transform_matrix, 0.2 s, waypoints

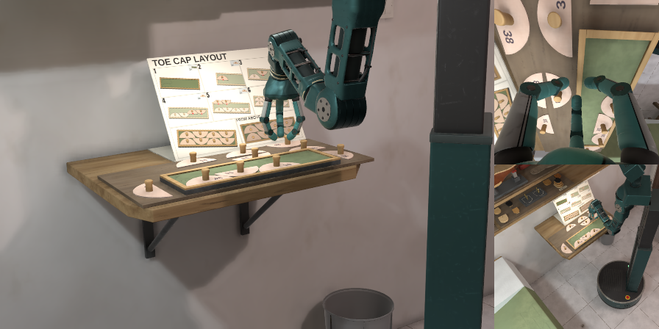R 333 -274 75, 1 3 -100, -37 93 2, 29, tips 0 -23 152, 20 11 152, -20 11 152. Base. Camera -154 1396 459, 32 -91 -26, -95 -32 -3
matrix: -0.929 -0.371 0.009 0.333 -0.371 0.928 0.029 -0.274 -0.019 0.023 -1.000 0.075; gripper: 0.029; thumb: 0.000 -0.023 0.152; index: 0.020 0.011 0.152; middle: -0.020 0.011 0.152
base: 0.000 0.000 0.000

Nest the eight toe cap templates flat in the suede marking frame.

matrix: -0.944 -0.330 0.004 0.342 -0.330 0.944 0.010 -0.323 -0.007 0.008 -1.000 0.075; middle: -0.020 0.012 0.152
